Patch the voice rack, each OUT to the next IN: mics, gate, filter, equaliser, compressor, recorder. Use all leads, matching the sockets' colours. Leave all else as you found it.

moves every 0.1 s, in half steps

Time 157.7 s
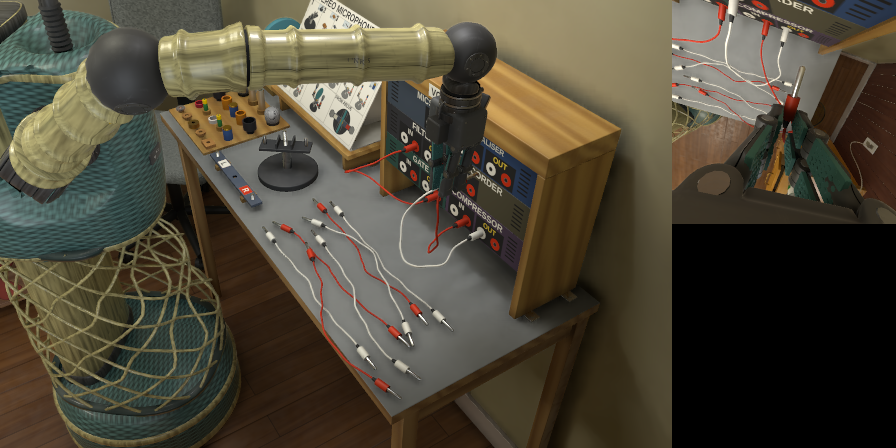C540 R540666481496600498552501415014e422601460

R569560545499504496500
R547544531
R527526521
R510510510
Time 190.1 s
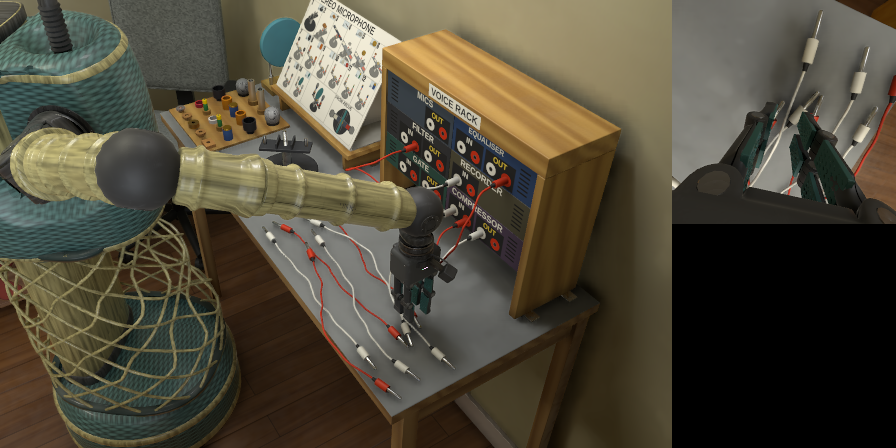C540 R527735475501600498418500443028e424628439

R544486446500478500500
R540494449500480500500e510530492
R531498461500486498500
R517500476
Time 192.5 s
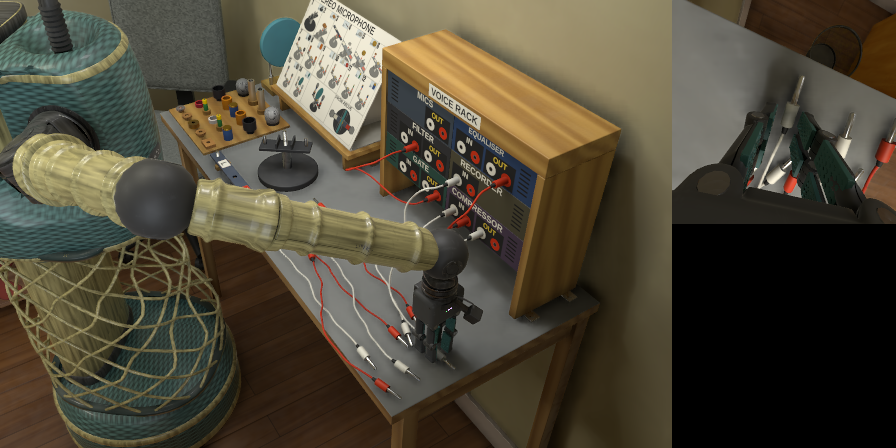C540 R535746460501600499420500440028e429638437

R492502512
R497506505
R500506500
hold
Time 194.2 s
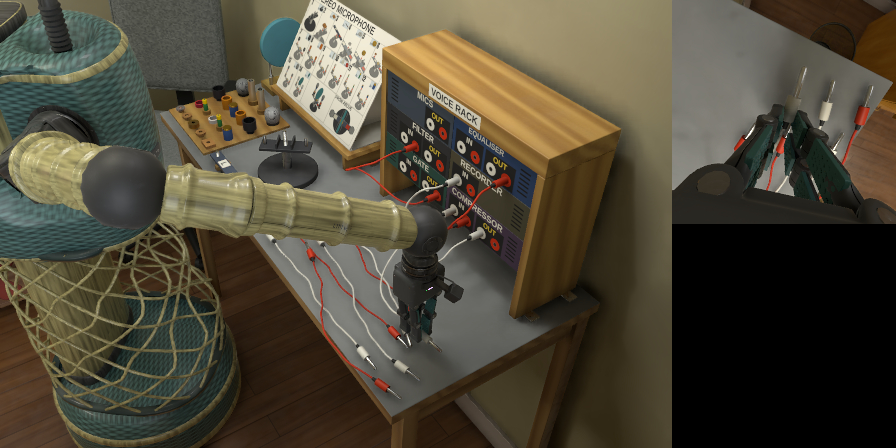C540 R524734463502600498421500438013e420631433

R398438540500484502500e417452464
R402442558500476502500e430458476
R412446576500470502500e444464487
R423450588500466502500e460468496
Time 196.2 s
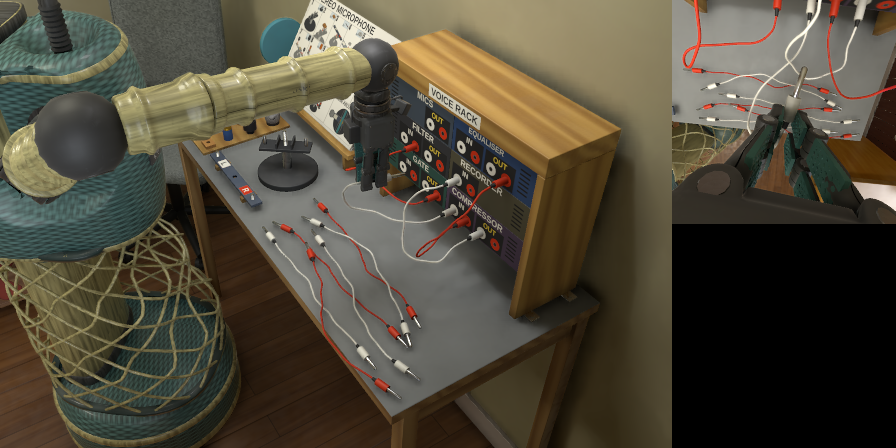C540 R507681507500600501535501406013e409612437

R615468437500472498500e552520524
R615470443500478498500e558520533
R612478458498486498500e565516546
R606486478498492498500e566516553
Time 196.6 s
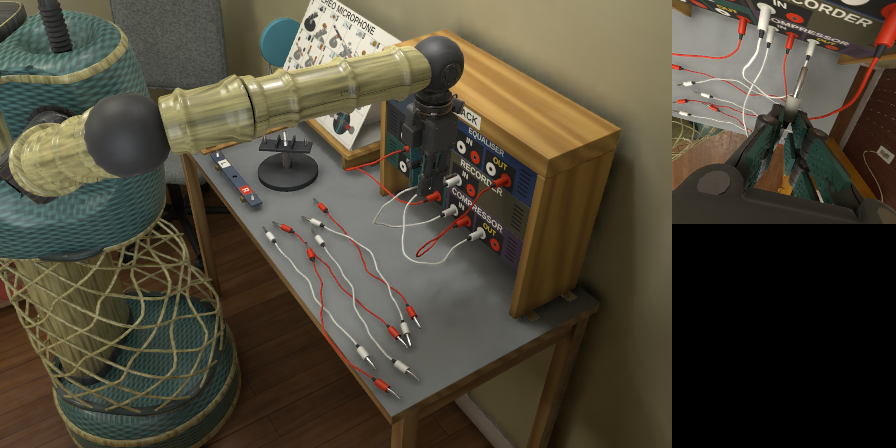C540 R534675494500600501551501414013e422617445

R584492499e558512551
R551500510e536508535
R525502511e518504519
hold
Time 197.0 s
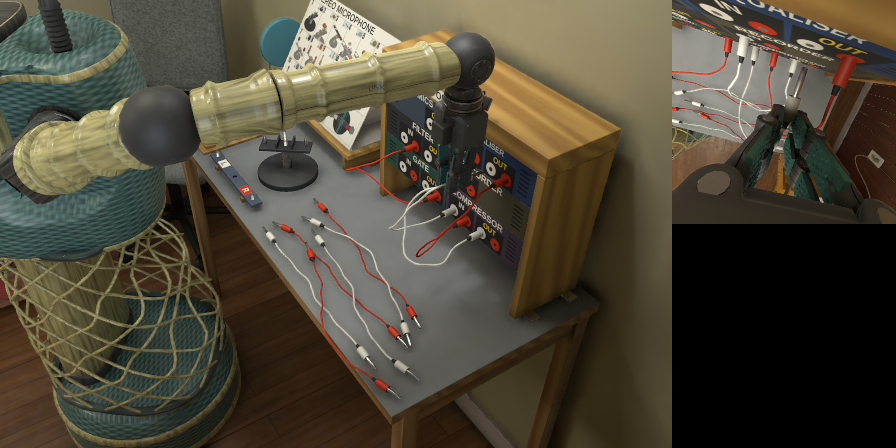C540 R544674495501600501551500414013e431619453

hold
hold
hold
R505498505500500498500
R512498510
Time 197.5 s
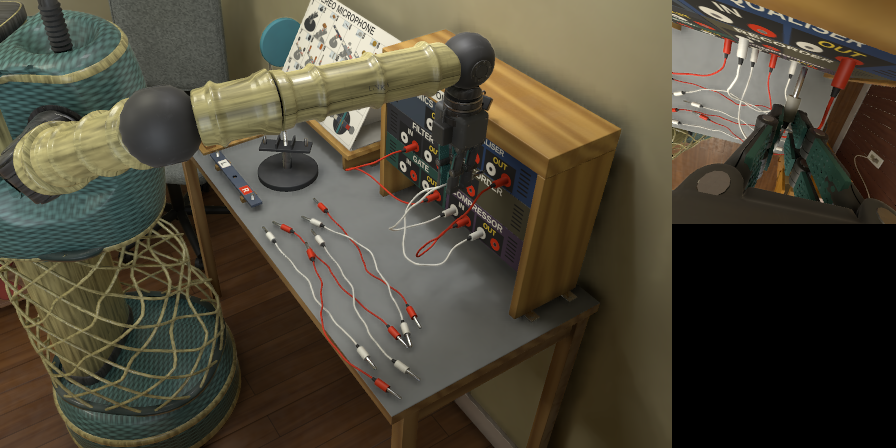C540 R544674496501600500552500414013e431619453

R512500510
R512502510
R512504510
R512506510
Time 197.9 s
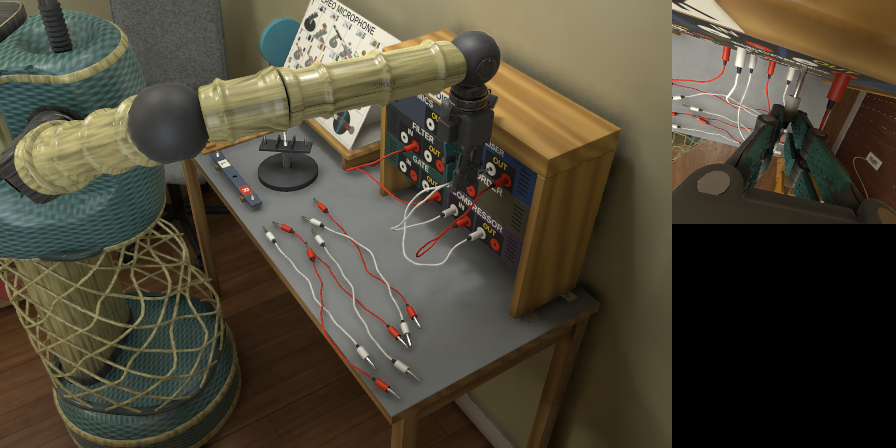C540 R547675497502600500551500414013e434619456

R512504510
R512500508
R507498505502500500500
hold
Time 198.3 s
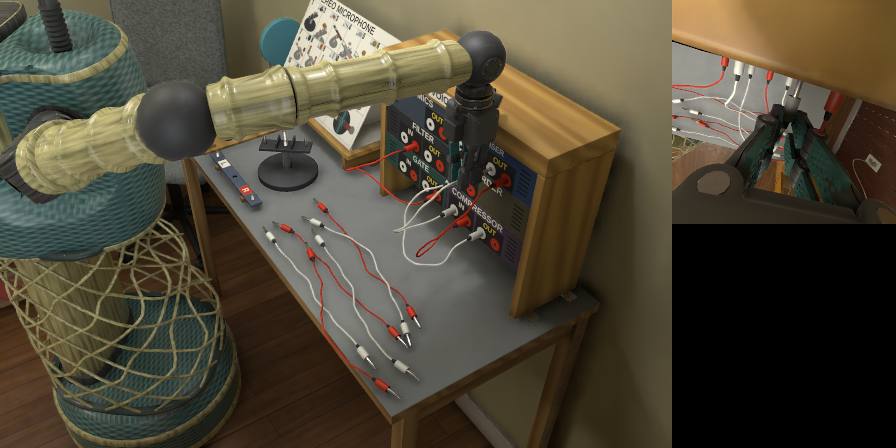C540 R549675499501600501552500414013e436620458

hold
R505500503506500489500
R509502506512500479500
R509502506517500472500
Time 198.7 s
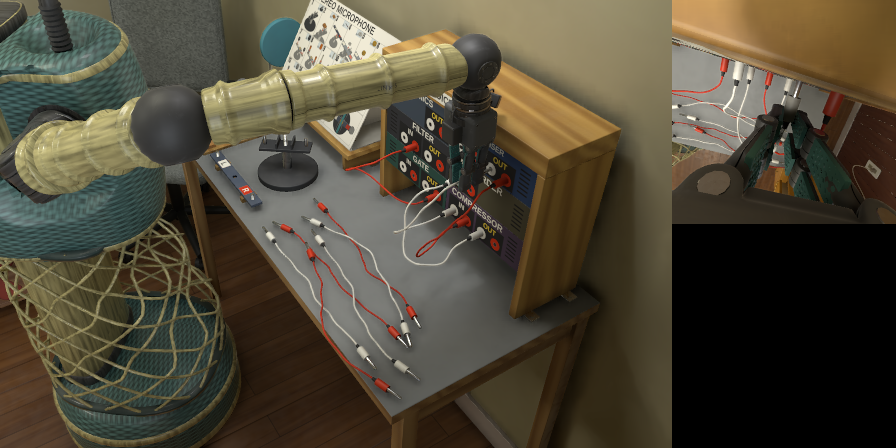C540 R550676499508600505552500414013e433620454

R512502508518500470500e466518444
R517500513513500477500
R521500514509500486500
R524498515
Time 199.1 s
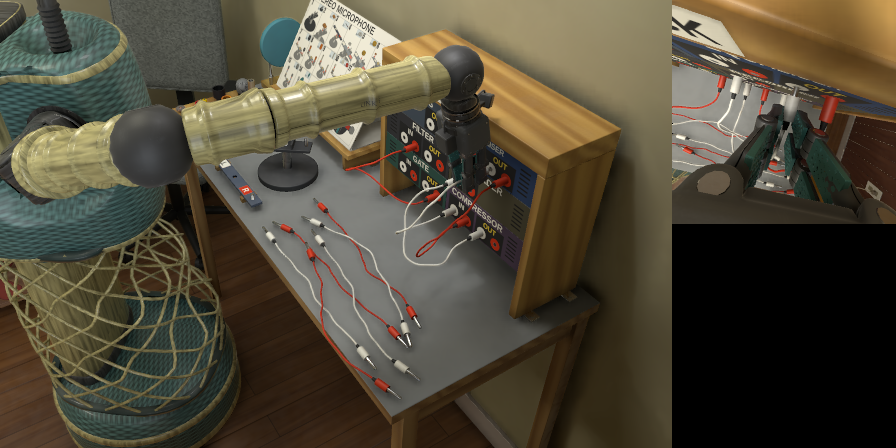C540 R552677500522597514552500415014e429623447

R524500515
R522500516
R519500514
hold
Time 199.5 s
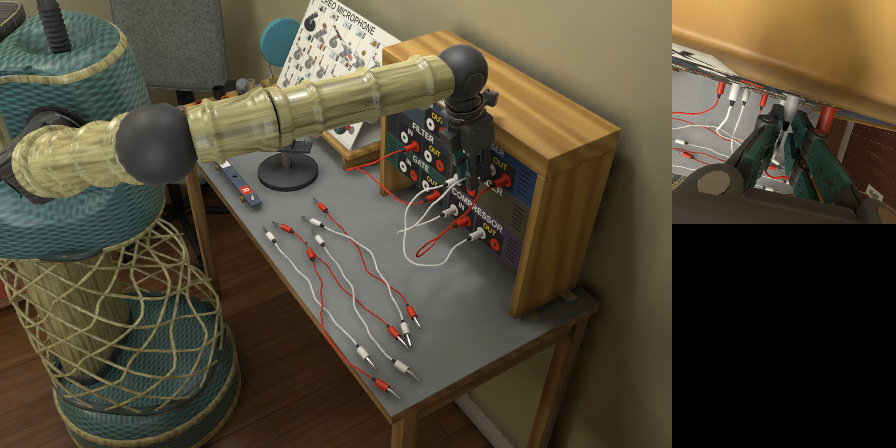C540 R554677502522596514552500415013e431623449

hold
R510500508
R505500505
R503500505
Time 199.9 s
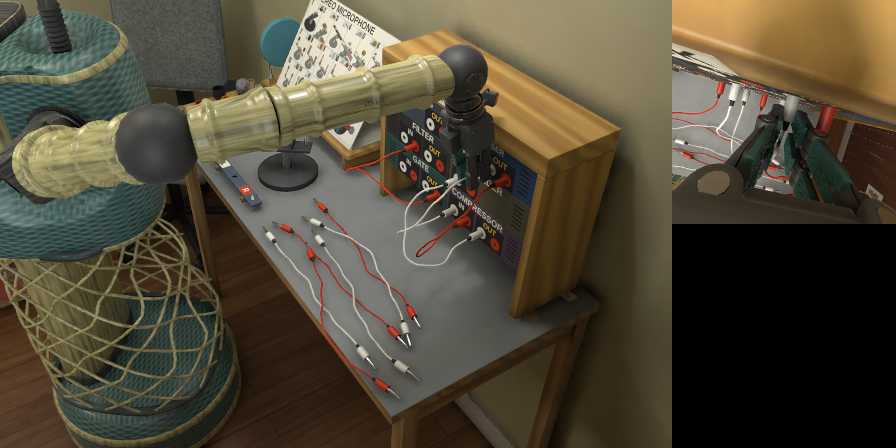C540 R554677502523596514552500415013e430623448

R503500503
R505498505
hold
R505498505502500498510
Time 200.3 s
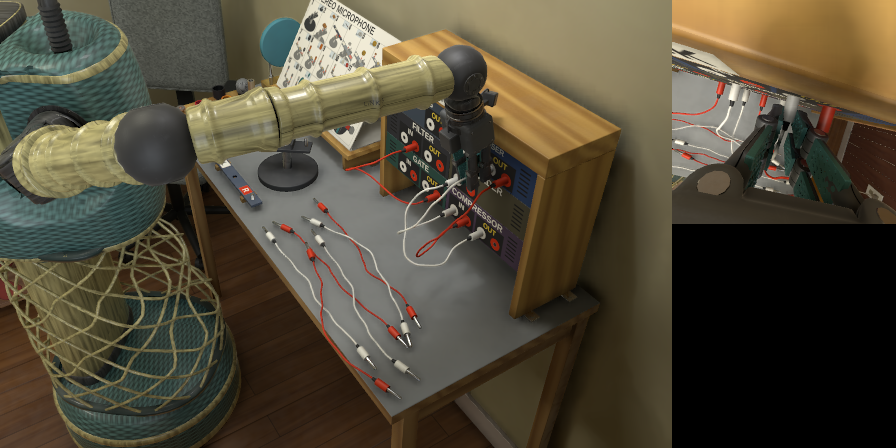C540 R554677502523596514552500414013e430623448

R503498503500500498508
R498498502
R493490497500500500500
R486480493
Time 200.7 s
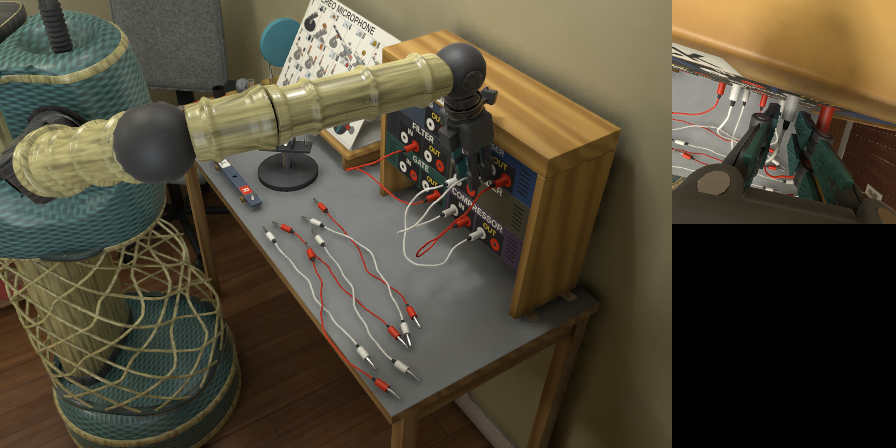C540 R554676502524596514552500414021e429622448

R470462482e473490479
R446452477500498500506e456486464
R414468490498488500500e439486452
R393500515497476503500e435494446
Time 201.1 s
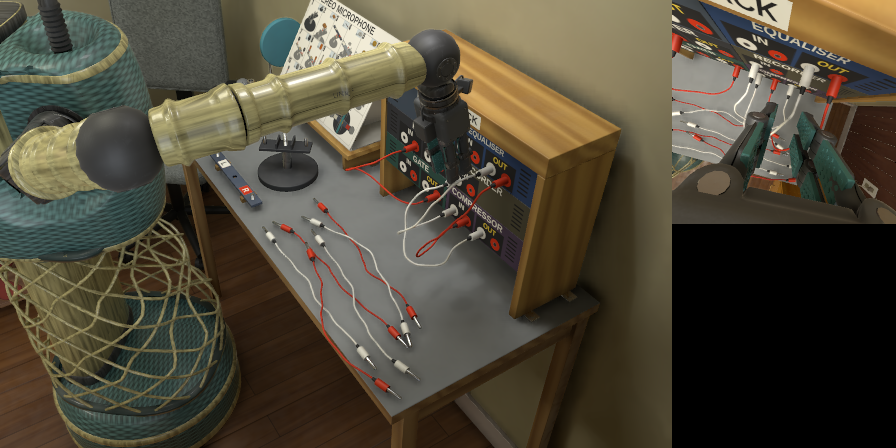C540 R539669498523596514557499418027e420619440

R392522539495458505500e452506455
R397530556493442506500e469512468
R403534565491434504500e483514479
R406532569489430504500e493512485
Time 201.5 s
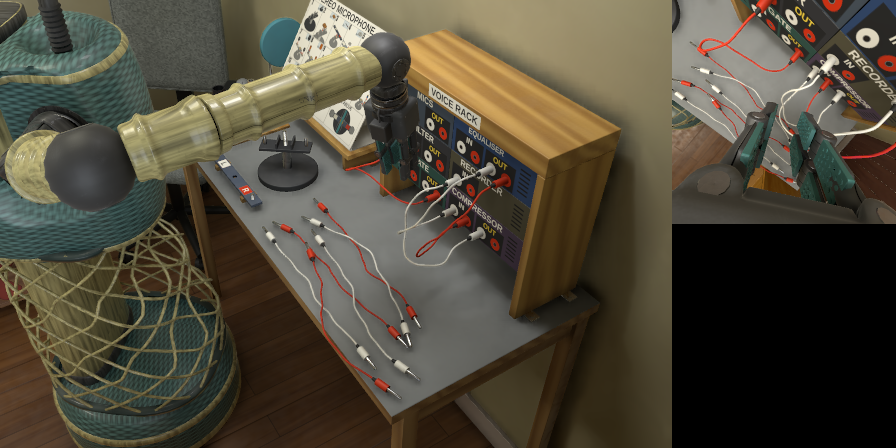C540 R517675510515598516586495448027e411621432

R407532571488428502500e498510490
R409532574490426502500e501510494
R410532576490426500500e506508499
R410532576489428498500e509506502
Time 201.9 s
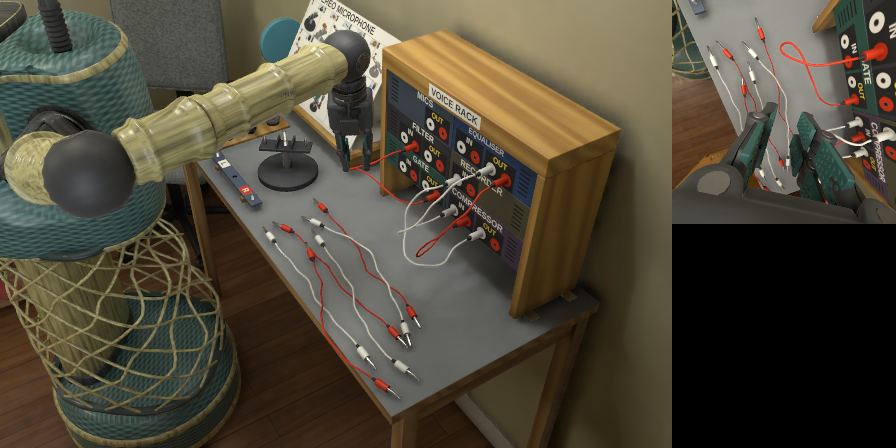C540 R497682525508599513600492500027e411623431

R412540578491428498500e516508507
R417550579493428497500e522510510
R432572574493428495500e533520513
R449596566494430493500e544532515
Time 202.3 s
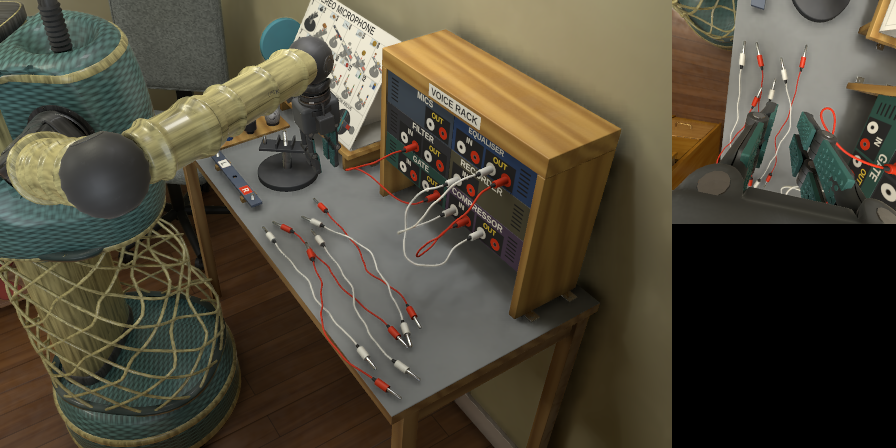C540 R481695541506599509585490551027e415625433

R474616552496434493500e552548516
R496626540496442493500e556556515
R506630527499458496500e554560513
R508624521502472498500e548558512
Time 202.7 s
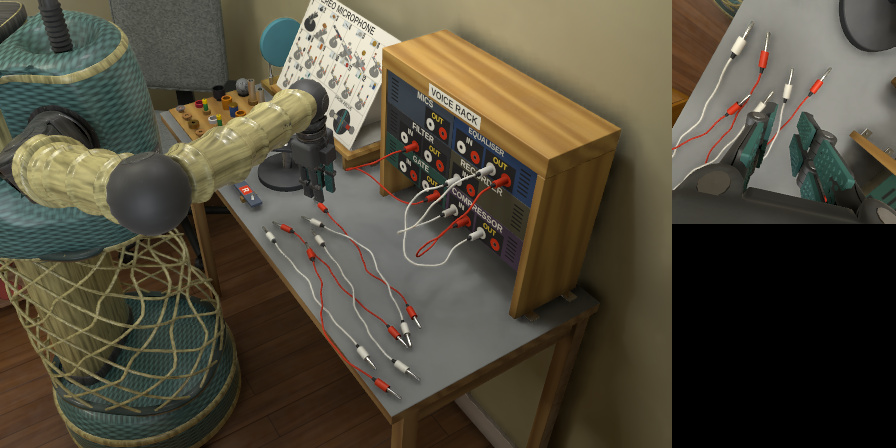C540 R480718548507599509562489578027e427636436

R507598513502486498500e535546511
R506566507e522532508
R503532503
hold
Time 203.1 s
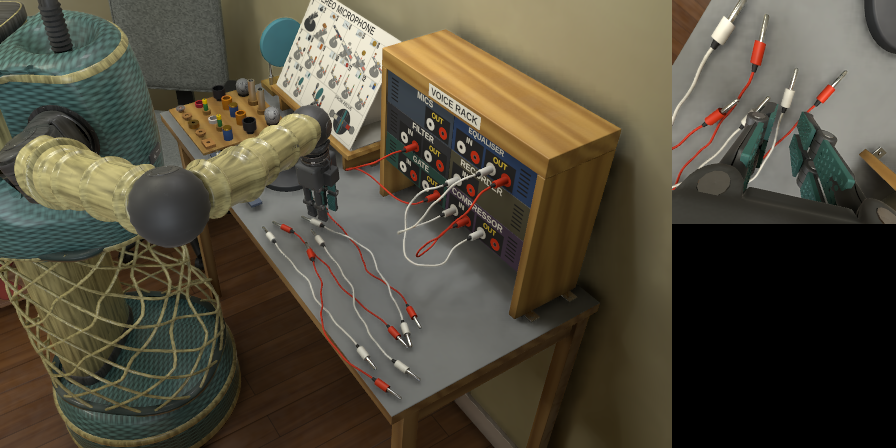C540 R481734550507599510557488582027e432643438

hold
R500500502
R500502502500500500494
R500514502
R502526502
